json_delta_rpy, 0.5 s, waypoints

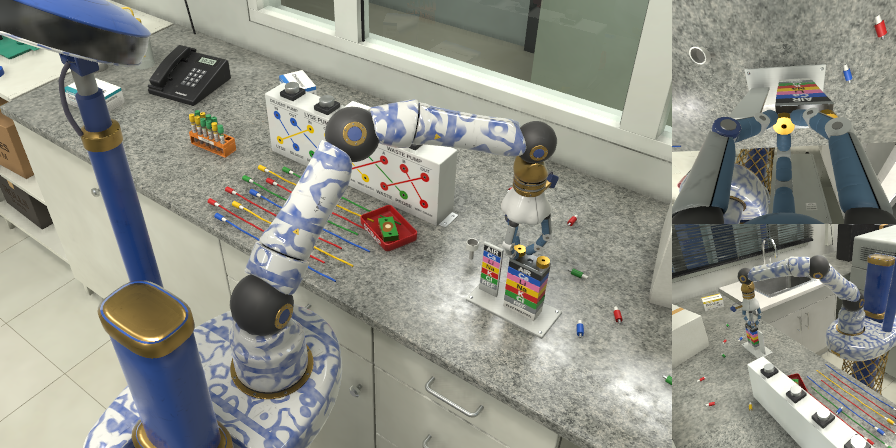R 514 -275 1058, 1 0 -100, -57 -82 0, 19, tips 0 -17 146, 15 8 146, -16 9 147. Base. Camera -529 -692 2036, 58 50 -64, 62 -78 -5

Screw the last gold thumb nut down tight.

{"arm": {"position": {"x": -1.7, "y": -0.6, "z": -0.1}, "rotation": {"roll": 0.2, "pitch": -0.1, "yaw": -61.4}, "grip": 0.03, "thumb": {"thumb_x": 0.0, "thumb_y": 11.6, "thumb_z": -5.3}, "index": {"index_x": -17.3, "index_y": -5.6, "index_z": -8.9}, "middle": {"middle_x": 15.6, "middle_y": -9.9, "middle_z": -9.1}}, "base": {"forward": 0.1, "left": 0.0, "turn_left": 0.0}}
